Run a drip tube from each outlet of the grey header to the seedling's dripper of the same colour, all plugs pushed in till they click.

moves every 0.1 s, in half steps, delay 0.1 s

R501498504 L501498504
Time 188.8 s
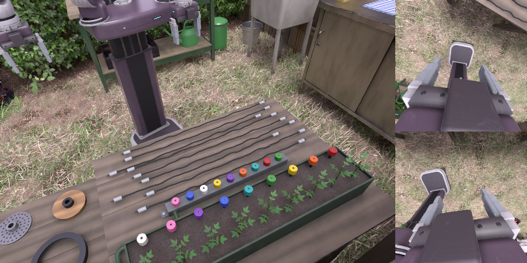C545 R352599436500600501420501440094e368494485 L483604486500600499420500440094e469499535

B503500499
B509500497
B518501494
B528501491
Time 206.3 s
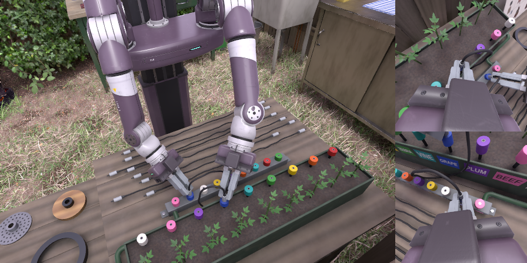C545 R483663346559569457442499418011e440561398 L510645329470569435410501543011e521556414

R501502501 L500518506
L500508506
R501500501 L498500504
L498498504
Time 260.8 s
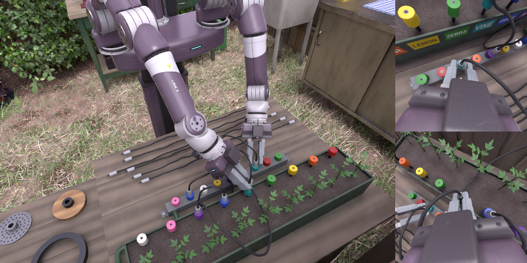C545 R526646339562573471458500409011e459559399 L539662370494573432400500509024e531558437

R498530504496500493500
R497536505499500496500 L501500499
R498540504504500504500
R498542504509500513500
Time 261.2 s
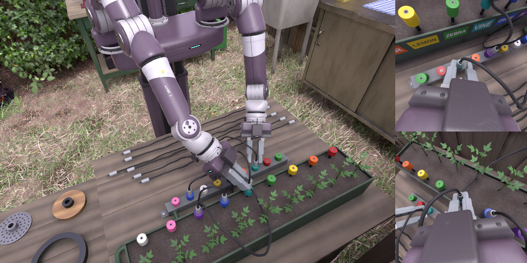C545 R526646339568565467458499409011e457564401 L538662370494573432400500509024e531558437

R500542503510500518500
R500540503509502519500
R498540504505502512500
R497538505503500503500
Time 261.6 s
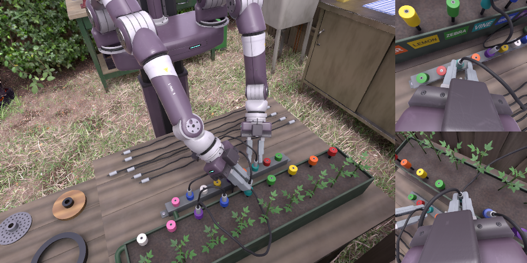C545 R526646339563571469457499410011e459561399 L539662370494573432400500509024e531558437

R497530505503500500500
R497522505
R497512505505500509500
R498504504
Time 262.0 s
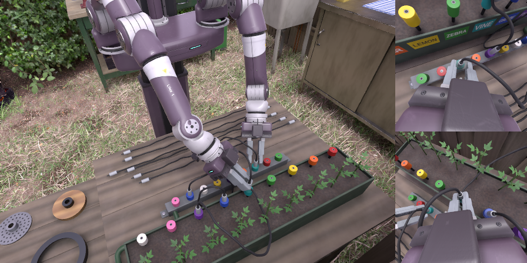C545 R526646339565569469457500410011e458561400 L539662370494573432400500509024e531558437

R497502505
hold
hold
hold
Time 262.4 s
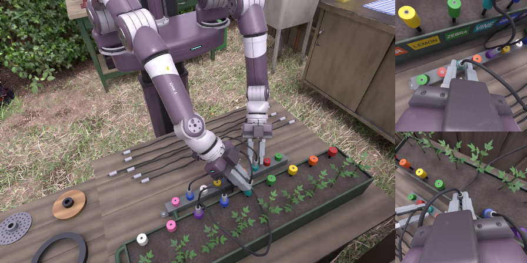C545 R526646339563571470457500410011e459559399 L539662370494573432400500509024e531558437

hold
R497502505501500501513
hold
hold
